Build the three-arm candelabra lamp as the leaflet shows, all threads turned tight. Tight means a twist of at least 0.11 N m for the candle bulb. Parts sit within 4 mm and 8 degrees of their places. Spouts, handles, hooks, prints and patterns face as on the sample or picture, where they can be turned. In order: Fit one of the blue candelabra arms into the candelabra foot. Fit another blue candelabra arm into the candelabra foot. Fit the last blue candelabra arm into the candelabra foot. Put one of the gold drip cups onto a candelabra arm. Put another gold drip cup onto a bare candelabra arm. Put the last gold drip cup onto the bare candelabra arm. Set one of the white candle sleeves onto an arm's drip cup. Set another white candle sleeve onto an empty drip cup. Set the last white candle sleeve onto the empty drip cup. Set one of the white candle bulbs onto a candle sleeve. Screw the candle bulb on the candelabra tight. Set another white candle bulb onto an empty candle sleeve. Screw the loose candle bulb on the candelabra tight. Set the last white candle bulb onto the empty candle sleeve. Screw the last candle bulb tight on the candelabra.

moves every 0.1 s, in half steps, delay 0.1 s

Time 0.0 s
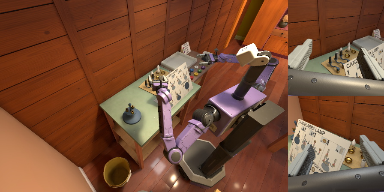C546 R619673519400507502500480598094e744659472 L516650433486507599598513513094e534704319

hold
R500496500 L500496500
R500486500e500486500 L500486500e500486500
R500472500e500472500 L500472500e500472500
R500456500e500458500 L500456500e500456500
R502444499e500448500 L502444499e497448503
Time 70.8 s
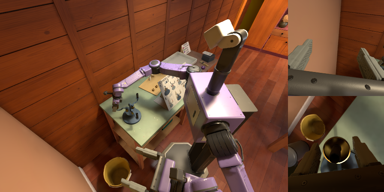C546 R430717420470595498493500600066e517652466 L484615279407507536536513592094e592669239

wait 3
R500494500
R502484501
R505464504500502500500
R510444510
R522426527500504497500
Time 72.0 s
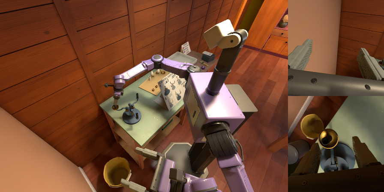C546 R438700429471596499497500600066e525643478 L484615278407507536536513592094e592669239

R581498607499508494500
R584512607499508494500
R584518607501508496500
R584522607500506497500
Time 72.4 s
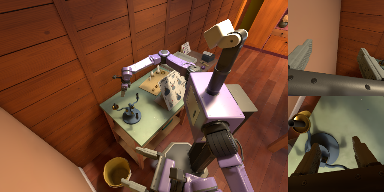C546 R452700448473596500502501600066e542643491 L484615279407507536536513592094e592669239

R584522607500506497500
R582522609499506494500
R582522609499508494500
R581520607501508496500
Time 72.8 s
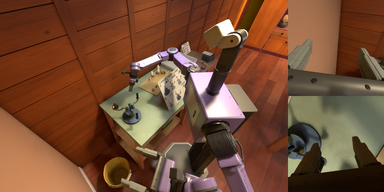C546 R467704468474597500506501600066e561644499 L484615279407507536536513592094e592669239

R582522606500508497500
R582520606500508497500
R582520606500508497500
R582520606501506496500e587498500
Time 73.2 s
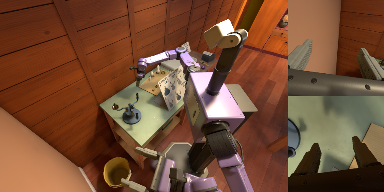C546 R484708490476597501511501599066e579645502 L484615279407507536536513592094e592669239

R581520607501506496500e579494497
R581520607500508497500e575494493
R581520607500508497500e566496491
R582520606500508497500e558496488
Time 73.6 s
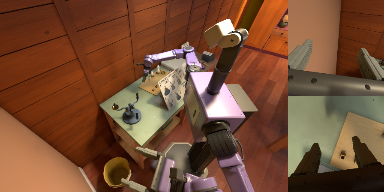C546 R496711507478597502515501599066e593644500 L484615279407507536536513592094e593669239

R582520606501508496500
R582520606
R579520606501508498500
R581520607501508498500
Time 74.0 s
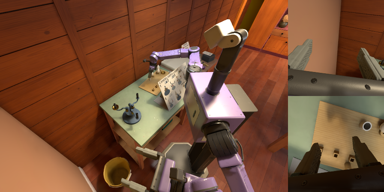C546 R513715528480598503520501598066e601644498 L484615279407507536536513592094e593669239

R582520606500508497500
R582520606500506497500
R582522606501508496500
R579526606502508497500
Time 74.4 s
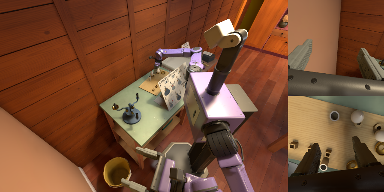C546 R526719545481598503524501597066e604645497 L484615279407507536536513592094e593669239

R577530602502508497500
R574542597501508498500
R567554589500506497500
R555562572501506498500
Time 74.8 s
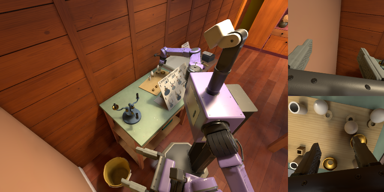C546 R540725564483598505529501596066e599647499 L484615279407507536536513592094e593669239

R541560555501506498500
R524548534e455510508
R511530519e465500505
R505514507e486500502
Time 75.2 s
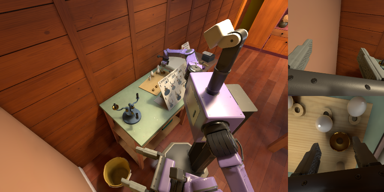C546 R547735573483599505531501595066e590649500 L484615279407507536536513592094e593669239

R502506501
hold
hold
hold
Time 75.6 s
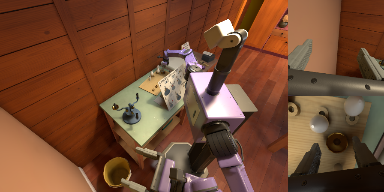C546 R548736573484599505531500595066e590650501 L484615279407507536536513592094e593669239

hold
hold
R500510500
R498522499
R497540498
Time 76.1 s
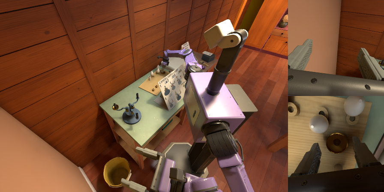C546 R548738573484599505532500595066e589650501 L484615279407507536536513592094e593669239

R497552498
R499546502
R499530504
R502512504
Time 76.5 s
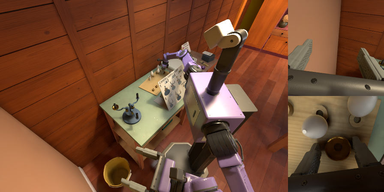C546 R547746573483598505531500595066e581652501 L484615279407507536536513592094e593669239

R503504502501500498500
hold
hold
hold
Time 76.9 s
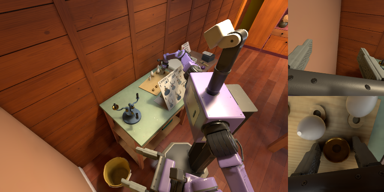C546 R547747574484599506531500595066e580652501 L484615279407507536536513592094e593669239

R500500500500500500485
hold
R501500498
hold
hold
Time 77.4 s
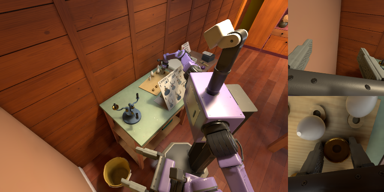C546 R547747574484599506531500595053e580652501 L484615279407507536536513592094e593669239

hold
R500494497500500500496
R500484497
R498462496500498500500
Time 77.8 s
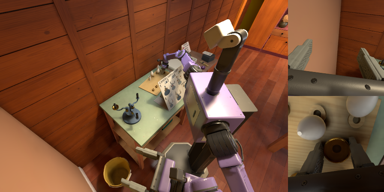C546 R547746573484599506531500595053e582652501 L484615279407507536536513592094e593669239

R497440495500496500500
R491416485500494500500
R480398474500492500500
R468394454502490501500
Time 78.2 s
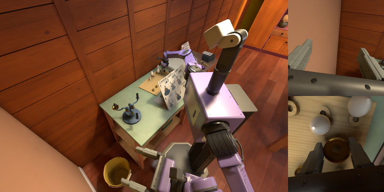C546 R546735571484599505529500596053e594649500 L484615279407507535536513592094e592669239

R454402433502488501500
R443422414499488502500
R434442399497488500500
R430462388497488500500
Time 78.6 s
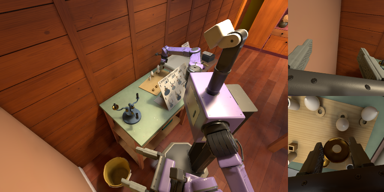C546 R538719560483598505522499597053e604644497 L484615279407507535536513592094e592669239

R428474382497486500500
R429480380497486500500
R430482378497488500500
R435484377499488502500
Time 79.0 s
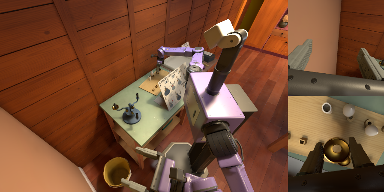C546 R526713539483599504515499599053e607643496 L484615279407507535536513592094e592669239

R436484375499488502500e488494503
R437484376499488502500e482490506
R440484376498488499500e470498512
R443484376498488499500e466502511
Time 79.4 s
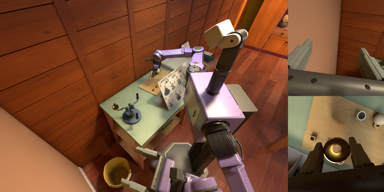C546 R514710517483598503508499600053e604642497 L484615279407507535536513592094e592669239

R444482377497488500500e459504513
R446484375499488502500e453504514
R449482375499488502500e443506514
R450482373500486500500e436504513
